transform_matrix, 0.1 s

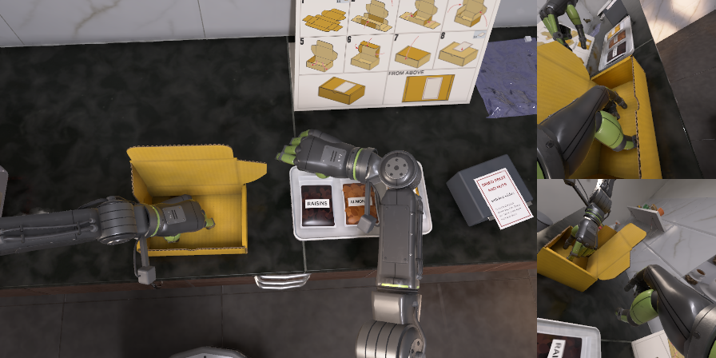R 638 -149 976, 24 48 -84, 5 86 51, 22, tips 15 21 125, 15 73 126, 6 43 74, -10 40 66, -21 39 60. L 494 40 867, 1 0 -100, -50 87 0, 39, tips 15 -9 124, 15 -83 125, 7 -44 74, -10 -40 66, -21 -39 59. Base. Camera 296 -143 1842, 33 4 -94, 14 -99 1
right matrix: -0.971 0.048 0.236 0.638 0.160 0.861 0.484 -0.149 -0.180 0.507 -0.843 0.976; gripper: 0.022; thumb: 0.015 0.021 0.125; index: 0.015 0.073 0.126; middle: 0.006 0.043 0.074; ring: -0.010 0.040 0.066; little: -0.021 0.039 0.060
left matrix: -0.868 -0.497 0.011 0.494 -0.497 0.868 0.001 0.040 -0.010 -0.005 -1.000 0.867; gripper: 0.039; thumb: 0.015 -0.009 0.124; index: 0.015 -0.083 0.125; middle: 0.007 -0.044 0.074; ring: -0.010 -0.040 0.066; little: -0.021 -0.039 0.059
base: 0.000 0.000 0.000

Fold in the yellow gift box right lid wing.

right matrix: -0.971 0.047 0.236 0.639 0.159 0.860 0.484 -0.147 -0.180 0.507 -0.843 0.976; index: 0.015 0.072 0.125; middle: 0.006 0.044 0.074
left matrix: -0.868 -0.497 0.005 0.492 -0.497 0.868 0.006 0.042 -0.008 0.002 -1.000 0.856; gripper: 0.042; thumb: 0.015 -0.009 0.125; index: 0.015 -0.088 0.125; ring: -0.010 -0.040 0.065
